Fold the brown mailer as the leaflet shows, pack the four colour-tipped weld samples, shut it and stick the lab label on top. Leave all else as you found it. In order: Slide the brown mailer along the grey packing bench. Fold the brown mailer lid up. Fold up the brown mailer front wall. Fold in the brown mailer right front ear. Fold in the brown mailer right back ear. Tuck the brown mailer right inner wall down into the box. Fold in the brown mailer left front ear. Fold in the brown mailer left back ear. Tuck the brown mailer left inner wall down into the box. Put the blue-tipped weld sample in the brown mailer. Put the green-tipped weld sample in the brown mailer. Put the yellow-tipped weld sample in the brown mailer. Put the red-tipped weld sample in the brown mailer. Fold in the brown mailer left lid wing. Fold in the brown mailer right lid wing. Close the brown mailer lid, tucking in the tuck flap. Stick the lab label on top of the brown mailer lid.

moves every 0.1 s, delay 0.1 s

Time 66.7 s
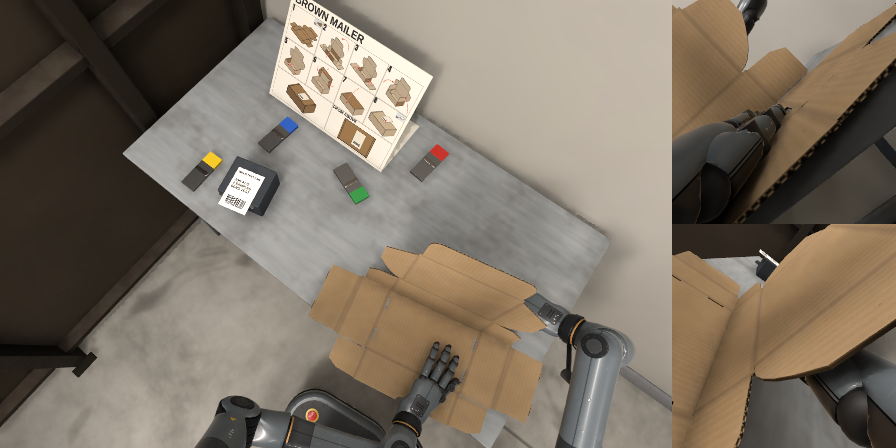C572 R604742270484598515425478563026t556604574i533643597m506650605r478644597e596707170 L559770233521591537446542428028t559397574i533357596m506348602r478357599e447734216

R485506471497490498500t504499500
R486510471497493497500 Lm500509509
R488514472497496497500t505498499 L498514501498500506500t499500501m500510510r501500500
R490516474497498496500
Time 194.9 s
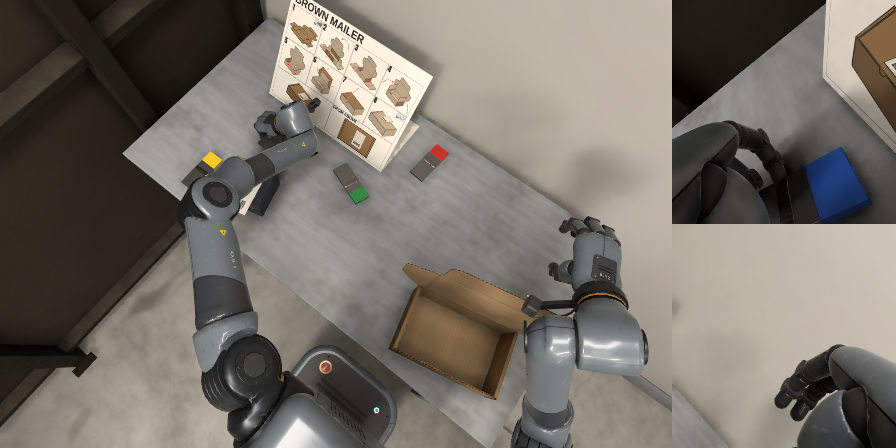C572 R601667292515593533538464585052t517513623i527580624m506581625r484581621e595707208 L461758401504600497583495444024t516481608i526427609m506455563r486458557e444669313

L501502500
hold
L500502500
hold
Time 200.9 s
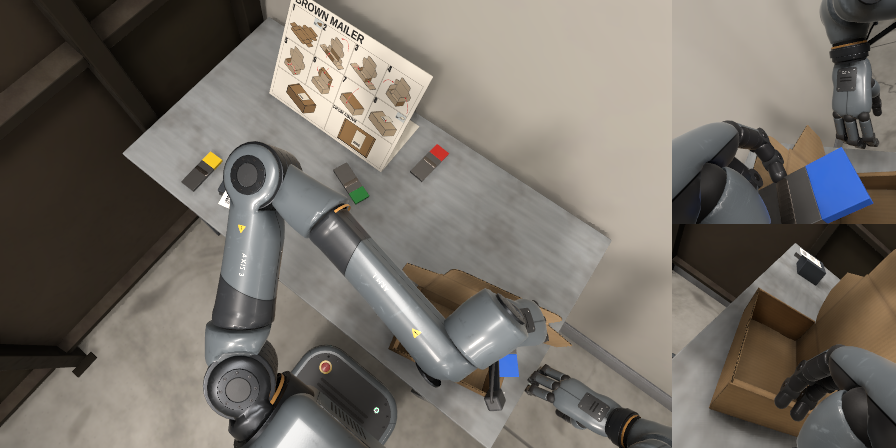C572 R610721226500600500429500571052t517513623i527580624m506581625r484581621e596706136 L570678255493600500401494492024t517481608i526426609m506455563r486458557e477634311

L514549490500513500500
L513551493500513500500e515526504
L511552496499512499500e511526503
L510552499499510499500
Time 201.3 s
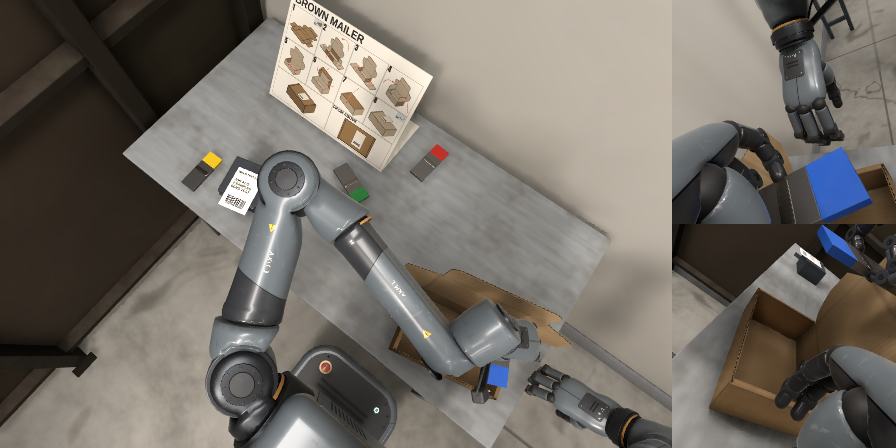C572 R610721225500600500429500571052t517513623i527580624m506581625r484581621e596706136 L576700251493600501401493511024t517481608i526426609m506455563r486458557e485645312

L508553501500509500500
L507553503500509500500
L507552504500509499500
L505549505500508499500
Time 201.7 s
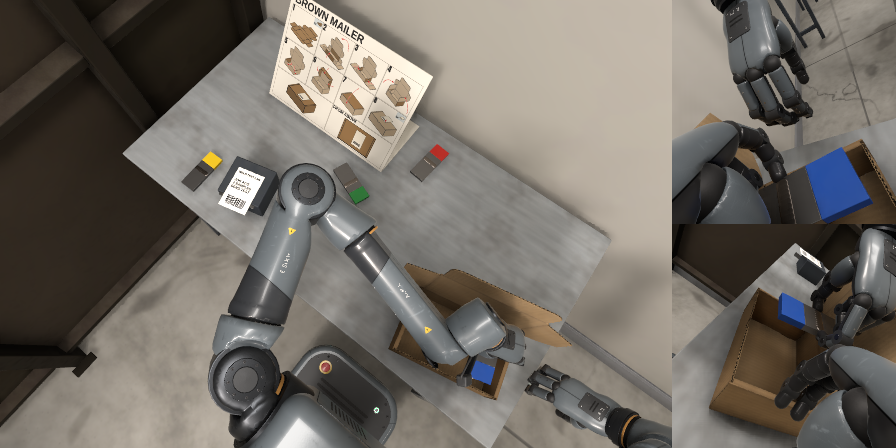C572 R610721226500600500429500571052t517513623i527580624m506581625r484581621e596706136 L579722251494600502403493525024t517481608i526426609m506455563r486458557e488658313

L502531503
L500511502
hold
L499498500500500500500
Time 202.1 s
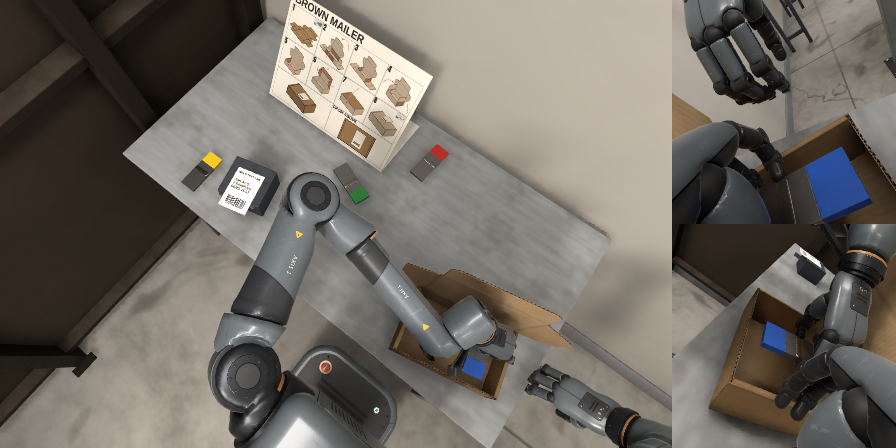C572 R610721226500600500429500571052t517513623i527580624m506581625r484581621e596706136 L580731252494600502404494529024t517481608i526426609m506455563r486458557e489663312

hold
hold
L500499500
hold
hold
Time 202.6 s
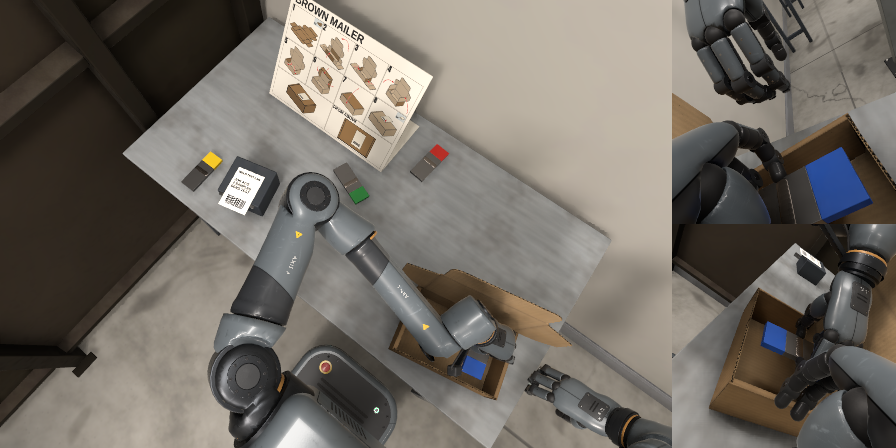C572 R610721226500600500429500571052t517513623i527580624m506581625r484581621e596706136 L580731252494600502404494529024t517481608i526426609m506455563r486458557e489663312

R499499500 L500498499
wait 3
L500513499e502506499
L501529499e505515497
L501536499
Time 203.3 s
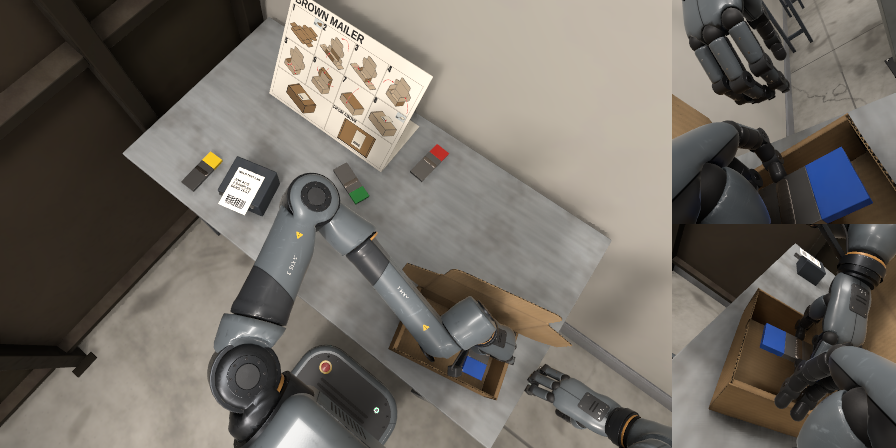C572 R610721226500600500429500571052t517513623i527580624m506581625r484581621e596706136 L580735252494600502404494529024t517481608i526426609m506455563r486458557e490666312

L502534499
L501532499
L500529499500501500500
L500521499t502486497i499515494
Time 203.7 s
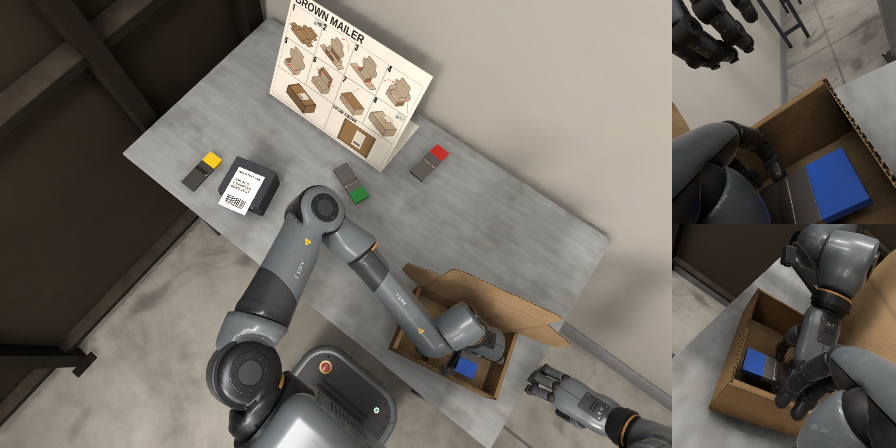C572 R610721226500600500429500571052t517513623i527580624m506581625r484581621e596706136 L581750252494600502404493529024t517481608i526426609m506455563r486458557e491676310

L500515499
L500511500
L500509500
hold
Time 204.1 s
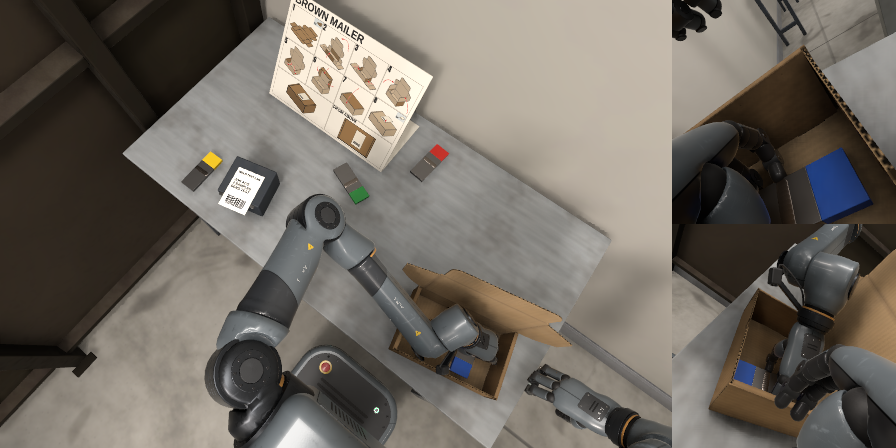C572 R610721226500600500429500571052t517513623i527580624m506581625r484581621e596706136 L581757251494600502405494530024t517482609i526427609m506455563r486458557e491680309

L499503500
hold
hold
L500499500500500500500
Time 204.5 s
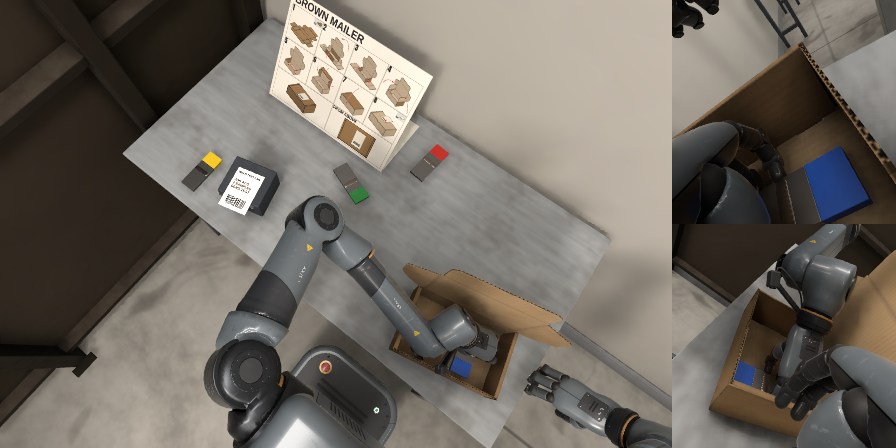C572 R610721226500600500429500571052t517513623i527580624m506581625r484581621e596706136 L581757251495600502405495530025t517482609i526427608m506455563r486458557e491680309

hold
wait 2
L500499500500500500500
hold
hold
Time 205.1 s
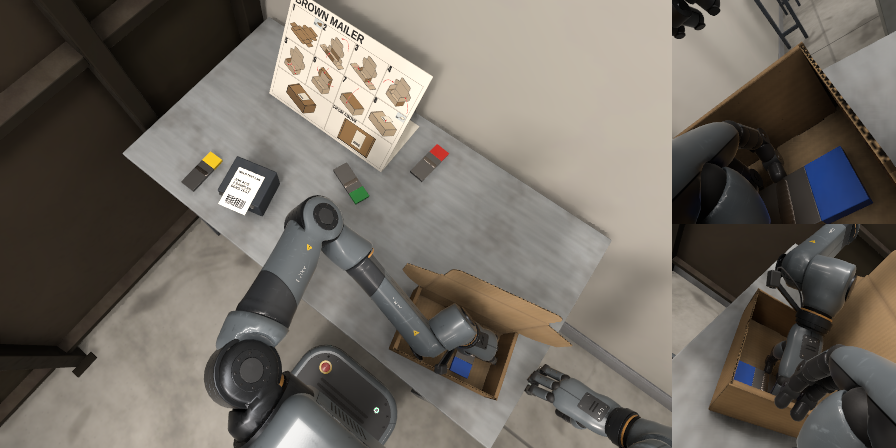C572 R610721226500600500429500571052t517513623i527580624m506581625r484581621e596706136 L581757251495600502405495530025t517482609i526427608m506455563r486458557e490681309

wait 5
L500500500t502488497i499511496
Lt501495499i500504499
Lt500501500i500499500
Lt500501500
Lt500502500i500498500
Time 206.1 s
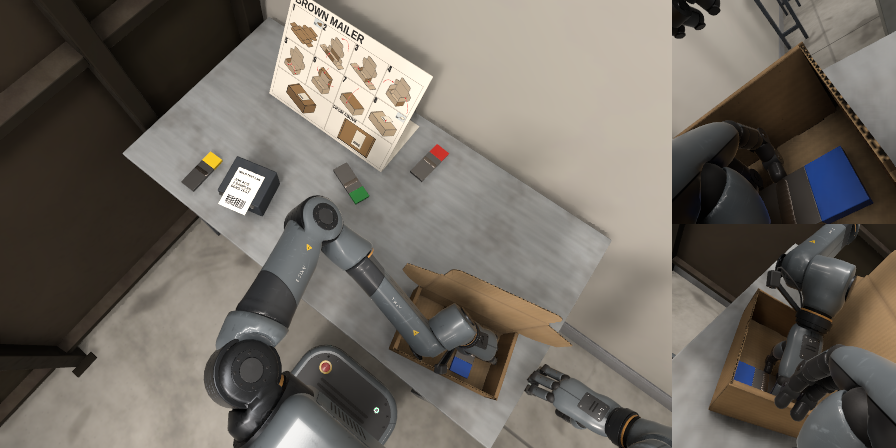C572 R610721226500600500429500571052t517513623i527580624m506581625r484581621e596706136 L581757251496600501405495530027t517484609i526426608m506455563r486458557e490681309

Lt500502500i500497500
Lt500505503i500494503m500500501r500500501
Lt500510510i501486512m500501505r500501505
Lt500515514i502479517m500502507r500501505
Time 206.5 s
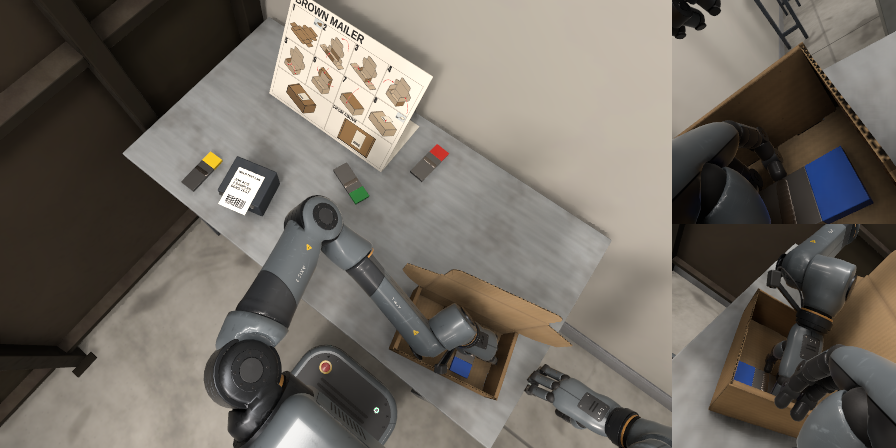C572 R610721226500600500429500571052t517513623i527580624m506581625r484581621e596706136 L582756251496600501405496530032t517488613i527424612m506455565r487458558e490680309

Lt500515511i501482514m500501508r500501505
Lt501508505i501483508m500500506r500501505
Lt500501501i502478502r500501504
Li502475499m500500502
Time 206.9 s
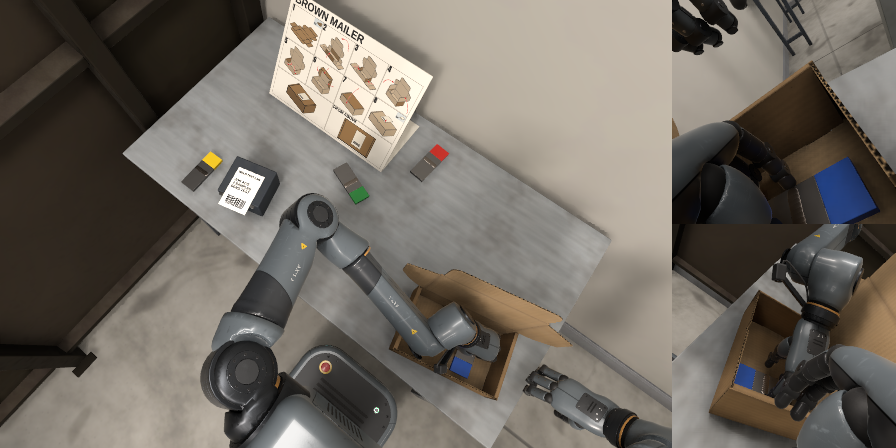C572 R609721226500600500429500571052t517513623i527580624m506581625r484581621e596706136 L582752251499600500405499530043t517501624i526426627m506456573r487460565e489679309

R504502500 Li503470496r500500501
L500518500i503467494m500500501r500500501
R504501500 L500515500502499505500i503468492
L500509500i502479492
